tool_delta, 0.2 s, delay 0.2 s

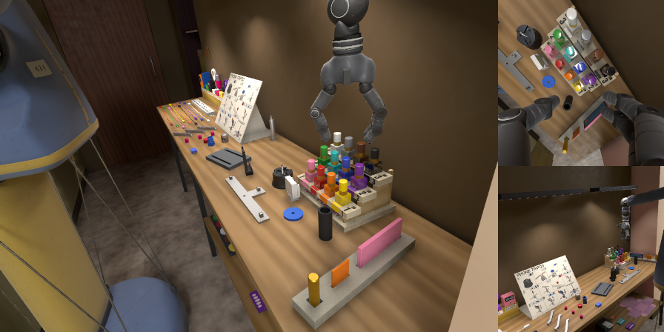R 198 259 632, 2 100 0, 95 -2 -31, 74, tips 0 -49 177, 15 47 178, -15 48 178. Base. Camera 1323, -6 45 89, 99 13 0

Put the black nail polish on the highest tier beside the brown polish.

R484479501501499501501t500500500i500501500m500501500
